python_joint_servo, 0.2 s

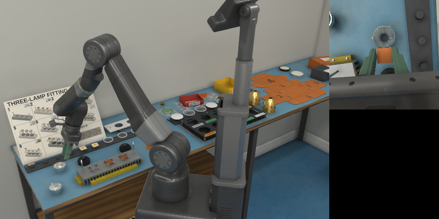R joints 17 45 88 28 40 102, 556 -145 77, 26 23 -94, 66 -75 0, 29. Torso joints 469. Base. Camera -124 1055 975, 17 -87 -46, -98 -19 -1
arm.servo_j([0.299, 0.778, 1.542, 0.481, 0.690, 1.774])
arm.gripper.move(0.029)
torso.move(0.469)
base.move(0.000, 0.000, 0.000)

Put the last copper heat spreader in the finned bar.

arm.servo_j([0.416, 0.697, 1.707, 0.735, 0.682, 1.408])
arm.gripper.move(0.023)
